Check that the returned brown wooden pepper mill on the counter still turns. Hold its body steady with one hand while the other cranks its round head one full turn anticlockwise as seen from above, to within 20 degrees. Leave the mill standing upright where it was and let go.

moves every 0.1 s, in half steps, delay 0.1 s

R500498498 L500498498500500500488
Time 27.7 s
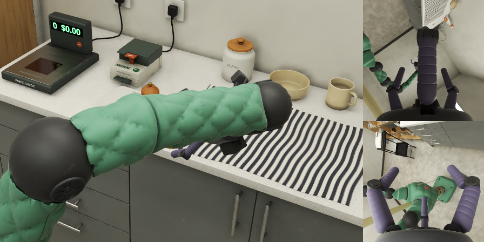C533 R509646465453563562588530537102e466598379 L377630552585553498515479597102e330601466

R499502506500502500500 L506500501504502500500
R498512518500504502500 L516506505510506503500
R496530544497508506500 L537520517523512508500
R495550574495514510500 L559536532537518514500
R496568602495520512500 L582548544549526517500
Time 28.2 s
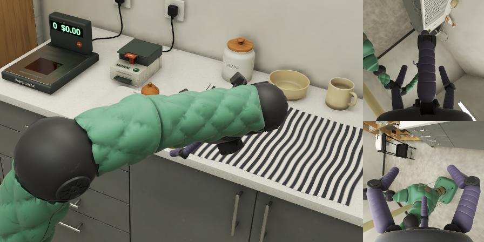C533 R508649470454563562589532534102e467599380 L381633554583555499520471594090e331601467

R495580618495522514500 L596556551556532519500
R492586626495524516500 L601560554558538520500
R490588630496526518500 L603562556560540520500
R490586632498526518500 L605564556559540518500
R490588632500526518500 L605564554559542518500
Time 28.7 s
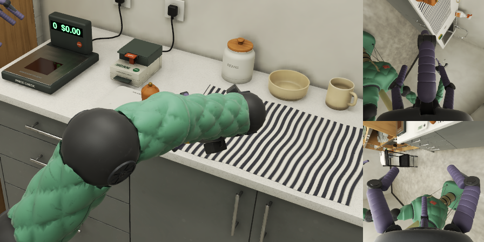C533 R507668497457561567588543517102e478603391 L403646566575567503549442565090e338604477

R492588632502526520500 L605564554557544515500
R490588632504526520500 L605562554557544513500
R490586632506526523500 L605564554555544511500
R488586631510526523500 L606566552555544509500
R488586631512524525500 L606566552556546507500
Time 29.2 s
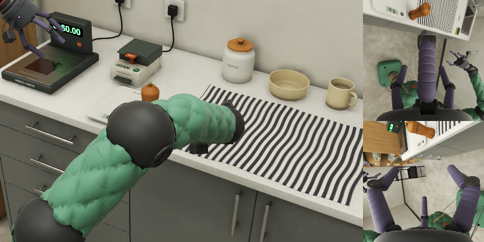C533 R505687527460553575582557503102e489612412 L426661579569572508570431517090e350610491

R485586633514524525500 L606566552556546505500
R485586633515524528500 L608566550556546505500
R484586633517522528500 L606568550556544503500
R482584631519522528500 L606568546556544501500
R480582629521520528500 L602568546556542499500
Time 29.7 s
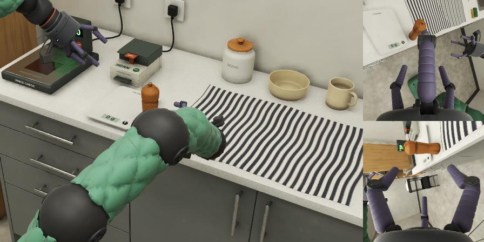C533 R502707557464538585568573497102e496631436 L450676590569571514570439463090e365622503

R479574617522520526500 L595564539554538499500
R479564600520516524500 L581556532548532500500
R483546575516514518500 L560544522536524499500
R487528551511510511500 L539528512526516500500
R491512529507506507500 L520514506516508500500
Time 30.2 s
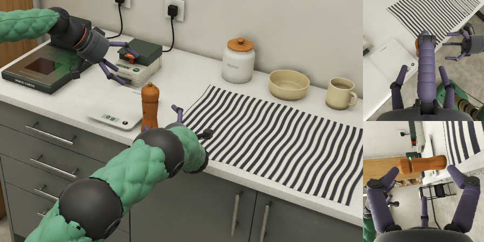C533 R497723580469520593554584500102e495655456 L469690598573566519556458428090e378635511

L508504501
R500498502
hold
hold
hold
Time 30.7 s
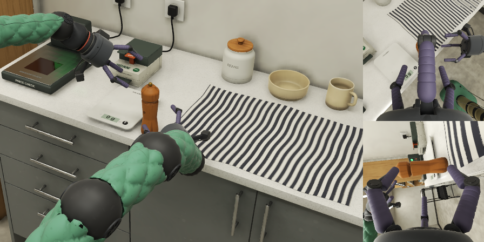C533 R497724583470517594552585501102e494659459 L470691599574564521554462425090e380637512

hold
L498496496
R498492496 L497494494
hold
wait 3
R495500510 L508504501
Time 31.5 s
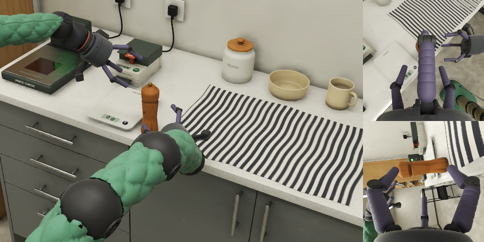C533 R497723582470517594552585501102e494659459 L470691599574564521554462425090e380637512

R490502525 L520514504
R481508550 L539534508
R475514570 L555548513
R468518581 L565558516
R468518583 L567556516500500498500
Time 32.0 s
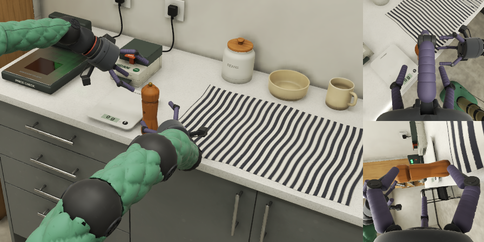C533 R494725590470517594552585501102e492664464 L476696600574565520554462425090e385643514

R469520571 L557548511
R473522554500502500460 L545538508
R479518536500502498460 L530524505
R486510523502502498460 L520516500
hold
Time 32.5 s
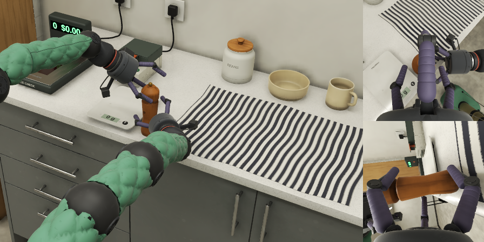C533 R488731605470518594552585501102e485677474 L488707604574564520554461425090e396659517

R498498502500500500460
R498496498500500500463
L498496496502500500466
hold
hold
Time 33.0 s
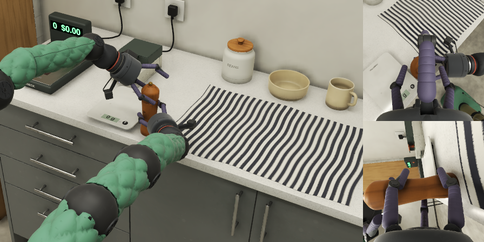C533 R487732607470518594553585501066e484679475 L490708604574564520554461425090e398661517

L496496496
hold
hold
R498496496
hold
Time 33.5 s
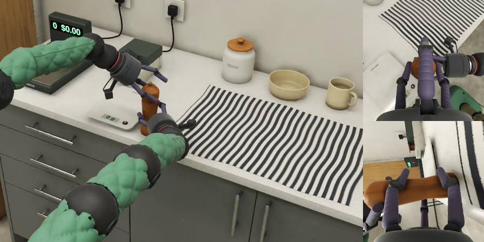C533 R487731607470517594553585501065e484679475 L490708605574564521554462425064e398661517

hold
L496496496500500500490
hold
hold
hold
hold
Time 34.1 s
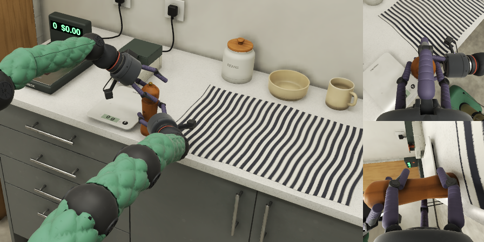C533 R487732607470517594553585501065e484679475 L490708605574564520554462425064e398662517

L499496494
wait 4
L497496494
R496496496
hold
hold
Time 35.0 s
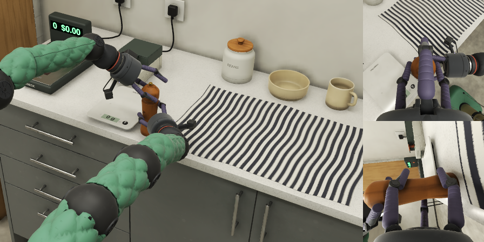C533 R487732607470517594553585501065e484679475 L490708604574564520554462425063e398661517

hold
L498496496500492500500
L496496496500482500500
L496498498500466500500
L494498499498454500500
L494498499498450500500
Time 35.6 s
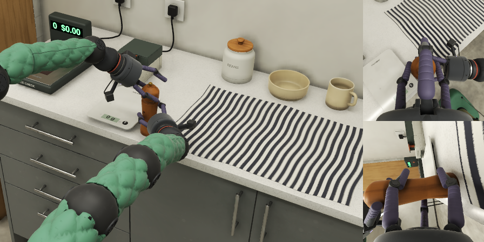C533 R487732607470517594552585501065e484679475 L489708605570564531564462433063e396655516

L494500501498450500500
L494500499498454500500
L494500499498456498500
L494500499498458498500
L494500499498458498500
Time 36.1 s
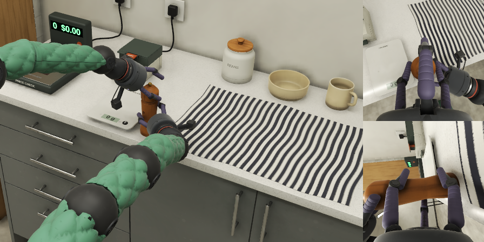C533 R487732607470517594553585502065e484680475 L488708606555564554583462459063e397646510

L494500497498456498500
L494500497498450498500
L492502497498446498500
L492500499496442498500
L490502497498440498500
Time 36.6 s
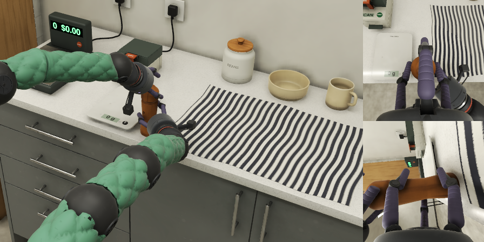C533 R487732607470516594553585502065e484680475 L487708607533564570592463491064e404649505

L490502497498442498500
L490502497498448498500
L492502495498460496500
L494502495498472496517
L495502493500480498500
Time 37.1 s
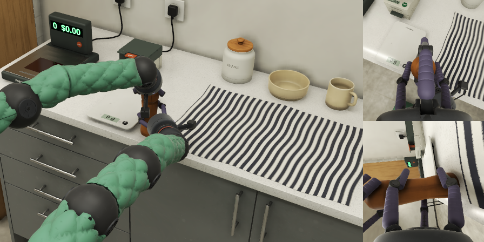C533 R487732607470517594553585502065e484679475 L486708607505564577589462526064e417661502

L497502494500488498500
L497500494500492498500
hold
L494496497
hold
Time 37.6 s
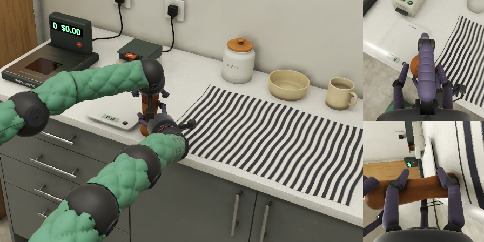C533 R488732607470517594553585501065e484679475 L486709607500564577586462532081e421666501

hold
hold
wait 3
L492496497
hold
hold
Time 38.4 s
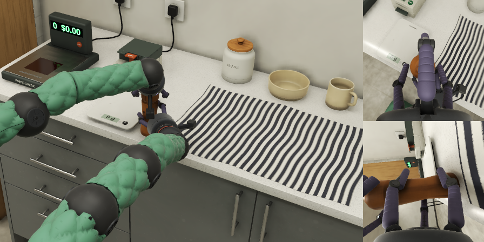C533 R487732607470517594553585501065e484679475 L486709607499564577586462533081e421666501

L494498497
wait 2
L496496496498504500500
L498494498494516499500
L500494500490532501500
L502494498486554503500
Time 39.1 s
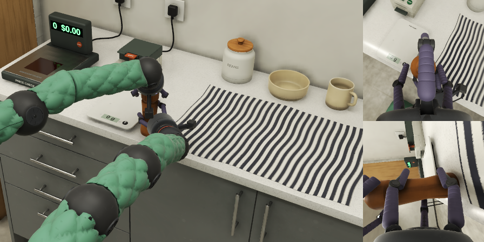C533 R487732607470517594553585501065e484679475 L486709607502565576587462530081e419664501

L506498497484572502500
L505496494486578503500
L505496492492574501500
L505494490496570500500
L505494490500566498500
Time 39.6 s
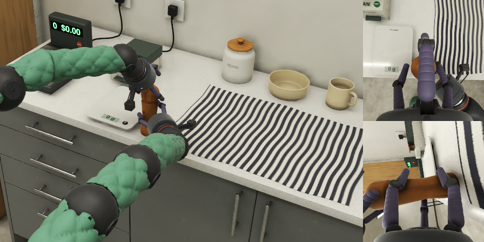C533 R487732607470517594553585501065e484679475 L488709607533573560593466489081e407652507

L505494490502566496500
L505496490505564494500
L503494490505566490500
L501494488507564487500
L501492488507556485500
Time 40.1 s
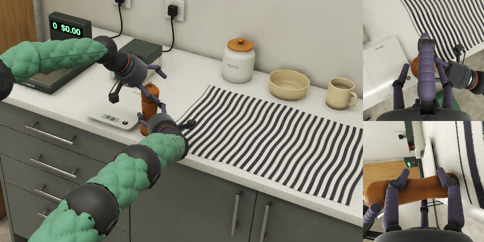C533 R487732607470517594553585501065e484679475 L489709606559571538577465446081e399653513

L501492490505544484475
L501492490503528490500
L499494492501514494500
hold
L496498496
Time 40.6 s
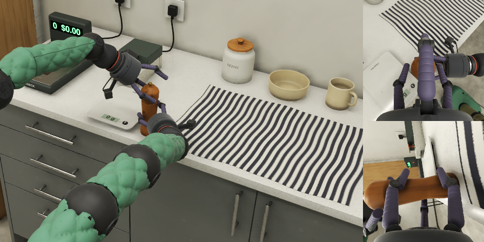C533 R487732607470517594553585501065e484679475 L489708605574564521554462425074e397661517

hold
hold
L496500496500492500500
L496500498500484500500
L496500500500468500500
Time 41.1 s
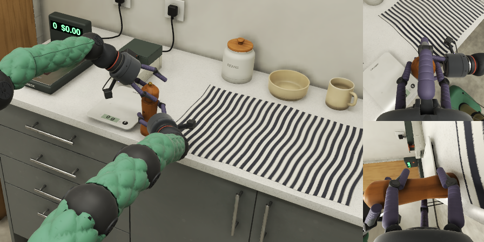C533 R487732607470518594553585501065e484679475 L489708605574564521555461426064e397661517

L494502501500456502500
L494502501500450502500
L494502501500450502500
L494502501500454500500
L494502501500456500500
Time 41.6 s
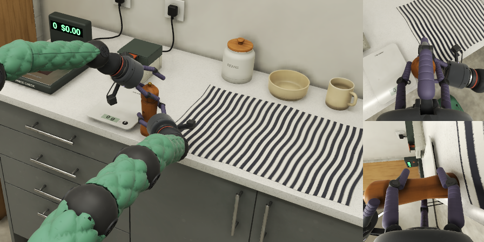C533 R487732607470517594553585502065e484680475 L489708605563564543575462446064e396649512

L494504501498458500500
L494504501498458500500
L494504501498456500500
L492504499498452498500
L490504499498446498500
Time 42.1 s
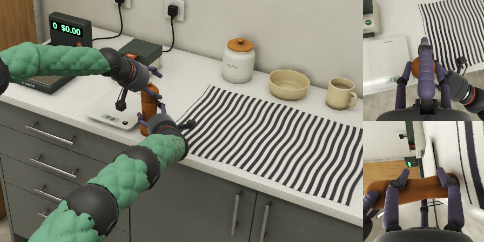C533 R487732607470517594553585502065e484680475 L488708606546564561589462473064e400647507

L490504499498442498500
L490504499498440498500
L490504499500442498500
L490504499500448498500
L492506497498460498500
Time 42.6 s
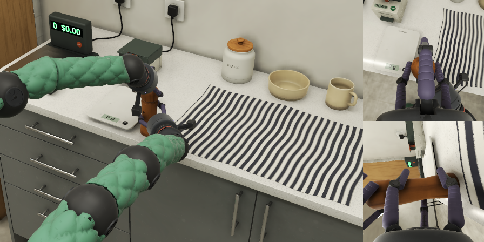C533 R487732607470516594553585502065e484680475 L486708607517564575592462511064e412656502

L492506497498470498516
L494506495498480498500
L494506495500488498500
L496506496500492498500
L496500496500496498500
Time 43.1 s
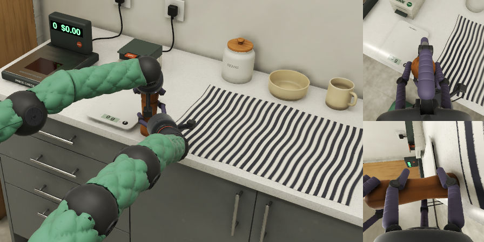C533 R487732607470517594553585502065e484680475 L486708607501564577587462531066e420666501

hold
R494494495500500500500
hold
hold
R498496498
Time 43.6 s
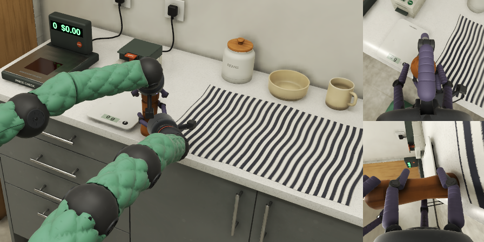C533 R487731607470517594552585501065e484679475 L486709607500564577587462532080e421666501

hold
hold
hold
L498494498496516500500
L500494498490532501500
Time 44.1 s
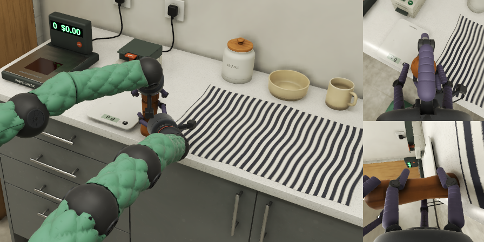C533 R488732607470517594552585501065e484679475 L486709607500564577587462532080e421666501

L502494500486554503500
L504498496484570502500
L505496494486576503500
R496494498 L505494492490574501500
L507494493496570502500
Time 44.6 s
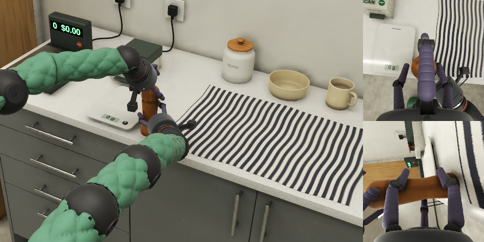C533 R488732607470517594552585501065e484679475 L487709607530572563594466495080e409655506

L505496490500568498500
L505496490502566496500
L503494490505566492500
L501494490505566490500
R498496496 L501494488507564487500
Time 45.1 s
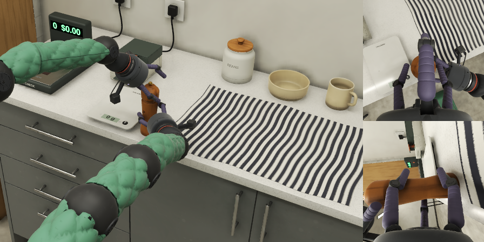C533 R487731607470517594552585501065e484679475 L489709606557571541579465450080e400652512

L501494488507556485500
L501492488505544484476
L501492490503528490500
hold
hold
